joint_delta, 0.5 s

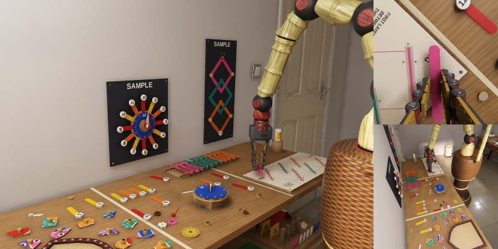R joints -2 22 40 98 0 20 40, 519 15 57, 1 0 -100, 62 78 0, 18. Torso joints 263. Base. Camera -344 1097 527, 77 -60 -21, -62 -79 1

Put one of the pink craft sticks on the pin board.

R529493515520497475483497 B500500500
